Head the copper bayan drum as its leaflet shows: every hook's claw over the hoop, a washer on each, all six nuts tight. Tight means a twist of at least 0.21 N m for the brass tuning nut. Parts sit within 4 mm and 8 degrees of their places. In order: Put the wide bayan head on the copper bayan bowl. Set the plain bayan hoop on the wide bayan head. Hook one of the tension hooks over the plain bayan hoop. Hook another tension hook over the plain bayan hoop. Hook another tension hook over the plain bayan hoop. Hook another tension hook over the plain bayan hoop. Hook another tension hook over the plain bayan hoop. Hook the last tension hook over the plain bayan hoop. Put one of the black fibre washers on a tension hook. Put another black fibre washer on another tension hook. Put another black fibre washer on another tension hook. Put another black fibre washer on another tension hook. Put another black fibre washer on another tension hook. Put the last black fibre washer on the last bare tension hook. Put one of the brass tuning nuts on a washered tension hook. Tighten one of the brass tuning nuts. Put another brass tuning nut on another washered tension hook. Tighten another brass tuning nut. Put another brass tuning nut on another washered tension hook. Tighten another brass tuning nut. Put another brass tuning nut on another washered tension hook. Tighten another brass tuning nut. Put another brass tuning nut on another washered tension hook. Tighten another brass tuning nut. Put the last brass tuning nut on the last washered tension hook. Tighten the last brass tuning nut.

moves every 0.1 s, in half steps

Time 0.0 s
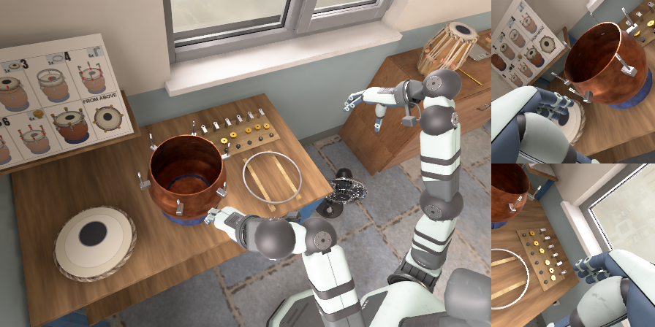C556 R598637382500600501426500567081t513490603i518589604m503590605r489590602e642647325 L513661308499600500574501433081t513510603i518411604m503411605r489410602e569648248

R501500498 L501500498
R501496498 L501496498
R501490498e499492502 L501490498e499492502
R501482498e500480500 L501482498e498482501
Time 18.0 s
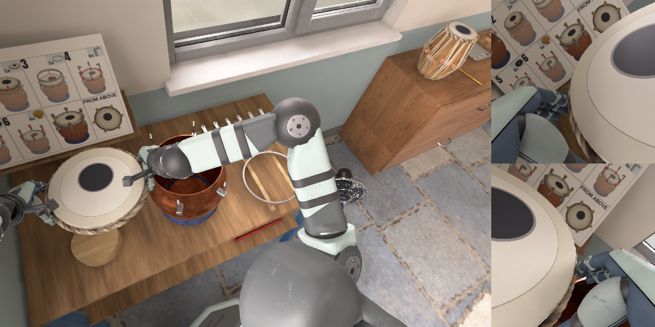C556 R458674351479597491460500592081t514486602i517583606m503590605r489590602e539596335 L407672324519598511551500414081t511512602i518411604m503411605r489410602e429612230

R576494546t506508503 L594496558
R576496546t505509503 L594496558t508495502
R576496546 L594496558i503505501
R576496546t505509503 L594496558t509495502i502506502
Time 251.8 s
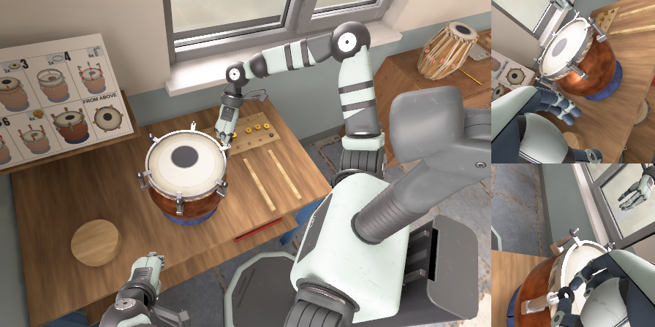C556 R511680386505600499469500405007t515525591i515551592m506537554r492535549e575595399 L474671281502600500509500400043t513488605i520433605m505433605r492466555e506625198

R509508502498500494500
R506506500499500496500
R501506498
R499506496
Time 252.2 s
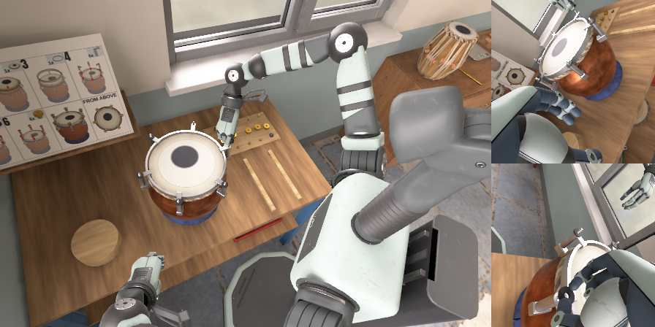C556 R512682386508600498469501405007t515525591i515551592m506537554r492535549e573596400 L474671281502600500509500400043t513488605i520433605m505433605r492466555e506625198

R497506497
hold
R499502498
hold
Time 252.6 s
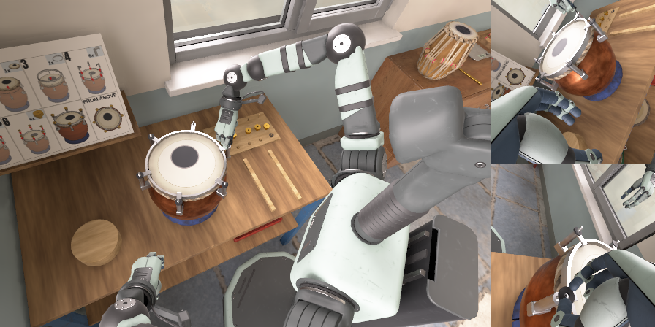C556 R511683385508600498469501405007t515525591i515551592m506537554r492535549e572597400 L474671281502600500509500400043t513488605i520433605m505433605r492466555e506625198

R501502498
R501504498
R502506499
R502508501
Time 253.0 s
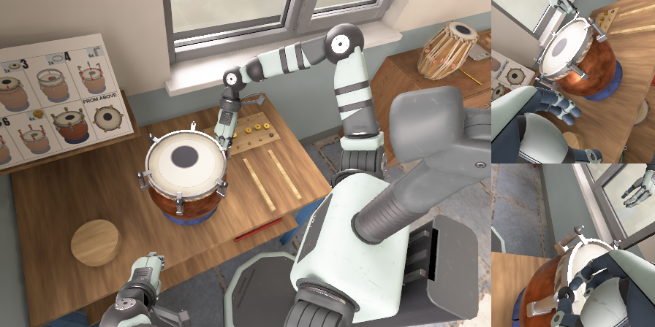C556 R511684385508600498469501405007t515525591i515551592m506537554r492535549e572597400 L474671281502600500509500400043t513488605i520433605m505433605r492466555e506625198

R502508501
R502510499
R502510499
R502508501
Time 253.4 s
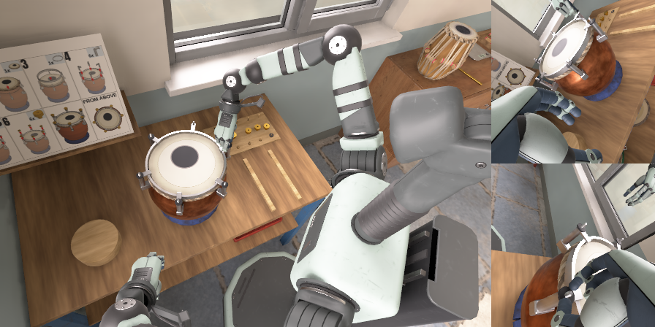C556 R511686385508600498469501405007t515525591i515551592m506537554r492535549e571598400 L474671281502600500509500400043t513488605i520433605m505433605r492466555e506625198

hold
hold
Rt500503499i501495497
Rt500501500i501498499
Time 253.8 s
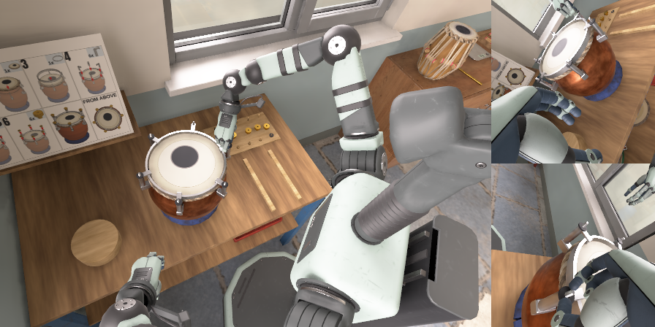C556 R511686385508600498469501405007t515525591i515551592m506537554r492535549e570598400 L474671281502600500509500400043t513488605i520433605m505433605r492466555e506625198

Rt500499500i500501500
hold
Rt500499500
Rt499497500i499505500m500499503r500499502
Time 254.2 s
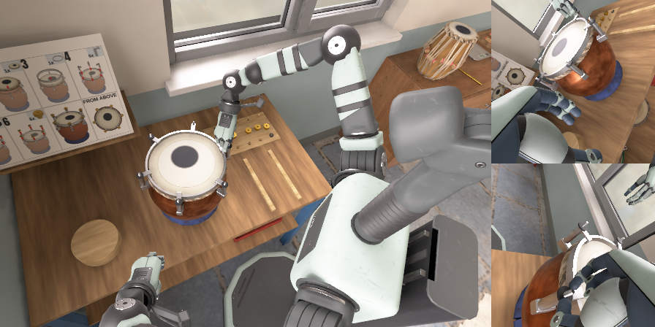C556 R511686386508600498469501405009t515524591i515552592m506537554r492535549e570598400 L474671281502600500509500400043t513488605i520433605m505433605r492466555e506625198

Rt499498500m500500505r500499504
Rt500499500m500499506r500499505
R504498499m500500505r500500504
R504484499m500500504r500500503
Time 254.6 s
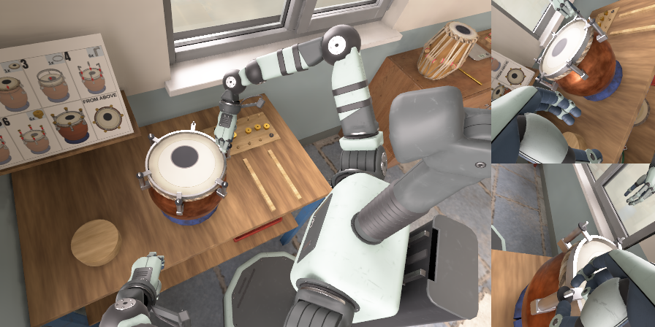C556 R511686385508600498469501405012t514522591i514556592m506536560r492534553e571598400 L474671281502600500509500400043t513488605i520433605m505433605r492466555e506625198

R502466499
R505444505t500499500i500501500
R513428511500502500500
R533438539500510500500
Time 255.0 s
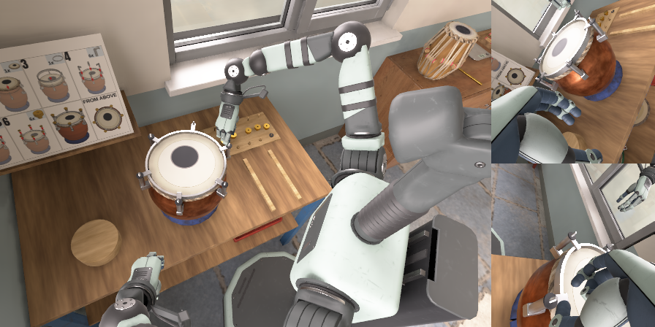C556 R512675387508600498469501405013t515521591i514557592m506537562r492534555e576594399 L474671281502600500509500400043t513488605i520433605m505433605r492466555e506625198

R558464574501516502500
R574498594501522502500
R577526598501524504500
R571552591501524504500e544522528
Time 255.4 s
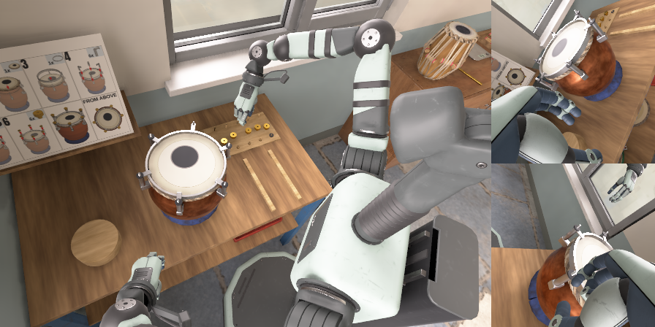C556 R526674405506600497455500411014t515521591i514557592m506537562r492534555e590593402 L474671281502600500509500400043t513488605i520433605m505433605r492466555e506625198

R565572582502524501500e533532533
R559584578502524501500e521538534
R556590572502524501500e515546535
R555592570502522501500
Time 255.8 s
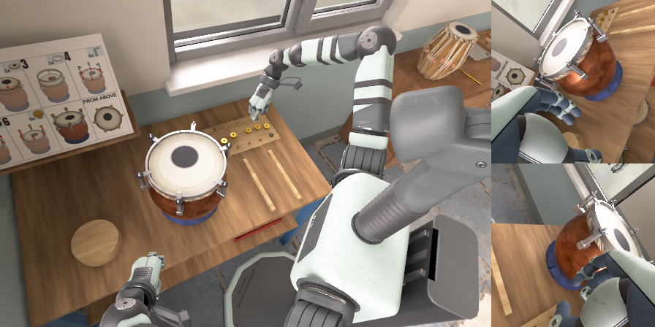C556 R538691422504600497439500421014t515521591i514557592m506537562r492534555e596602409 L474671281502600500509500400043t513488605i520433605m505433605r492466555e506625198

R555594568503522503500
R555594568503522503500
R555594568502524501500
R553590567502524501500
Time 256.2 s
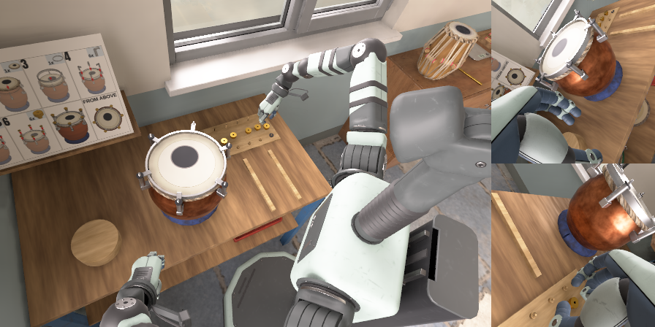C556 R550712438502600498427500432014t515521591i514557592m506537562r492534555e600616417 L474671282502600500509500400043t513488605i520433605m505433605r492466555e506625198

R550586564503522503500
R546580556503518503500
R539572548502516501500
R527564534502512501500
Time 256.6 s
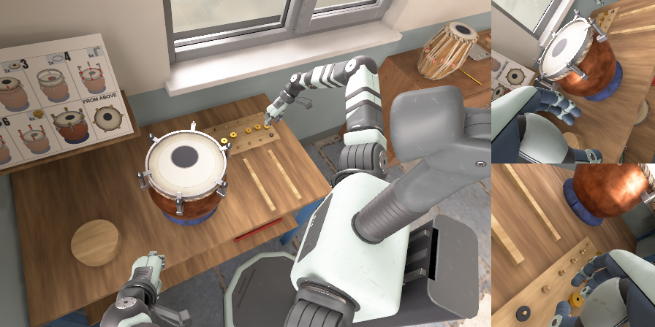C556 R560730450500600499418500443014t515521591i514557592m506537562r492534555e604633422 L474671282502600500509500400043t513488605i520433605m505433605r492466555e506625198

R515558519502508501500
R508548508
R504538501
R501522498
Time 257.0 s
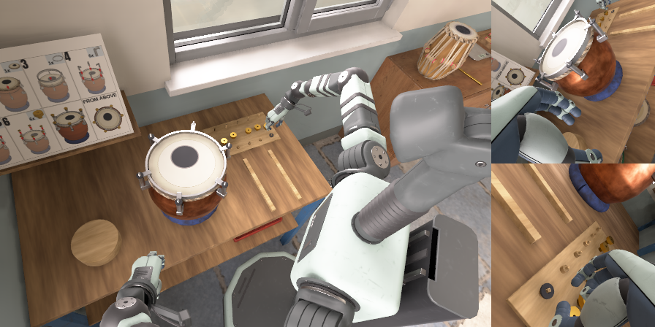C556 R563741453500600500416500446014t515521591i514557592m506537562r492534555e603644423 L474671282502600500509500400043t513488605i520433605m505433605r492466555e506625198

hold
hold
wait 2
R499498498
R499496496
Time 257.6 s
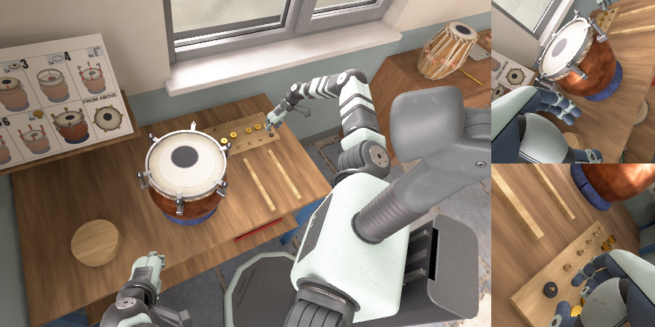C556 R562742453500600500416500446014t515521591i514557592m506537562r492534555e603645423 L474671282502600500509500400043t513488605i520433605m505433605r492466555e506625198

R499496496
hold
hold
R500506492
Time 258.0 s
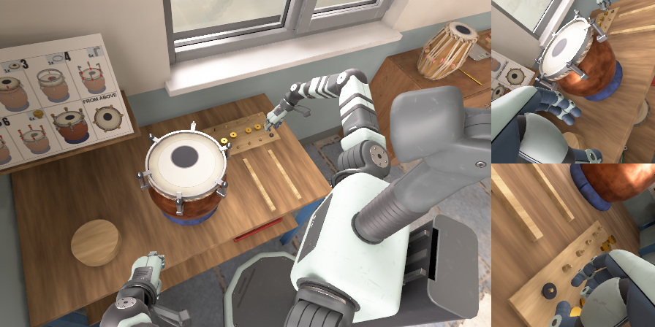C556 R562742453500600500416500446014t515521591i514557592m506537562r492534555e603644423 L474671282502600500509500400043t513488605i520433605m505433605r492466555e506625198

R500516485
R500524485500502500500
R499526488
R500520494
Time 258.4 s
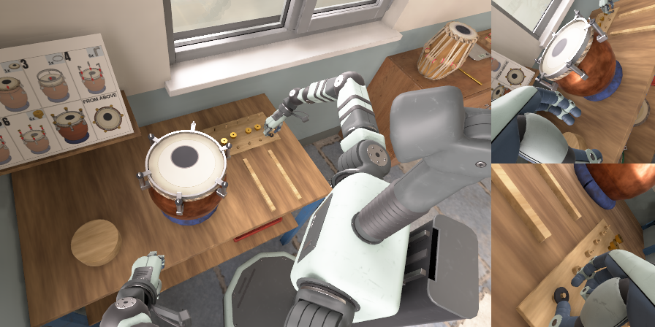C556 R562748450500600500415500447014t515521591i514557592m506537562r492534555e602647423 L474671282502600500509500400043t513488605i520433605m505433605r492466555e506625198

R501514498
R501508498
hold
hold
Rt500502500i500498500
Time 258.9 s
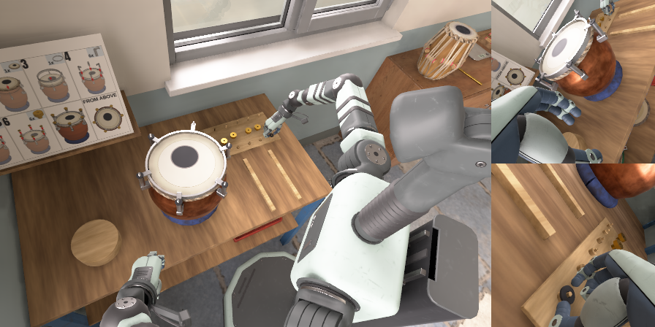C556 R562750450500600500415500447014t515521591i514557592m506537562r492534555e602649423 L474671282502600500509500400043t513488605i520433605m505433605r492466555e506625198

Rt500505500i501495500
Ri501495500
Ri501495500
Rt500498500i500498500
